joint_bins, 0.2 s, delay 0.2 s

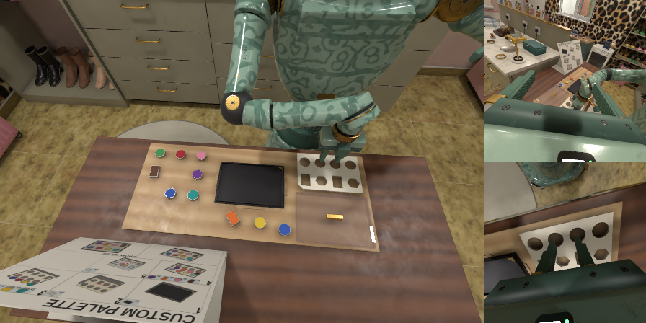R joints 68 13 -78 107 108 -129 134, 384 0 857, 0 0 -100, 1 100 0, 35. L joints 22 63 20 140 -94 64 -23, 402 208 1197, 54 -81 -22, -83 -55 -2, 110. Torso joints 292. Base. Camera 782 -223 1484, -50 -6 -86, -9 100 -2

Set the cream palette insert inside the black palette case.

123 127 128 125 121 131 123 82 128 128 128 128 128 128 128 255 128 128 128 128
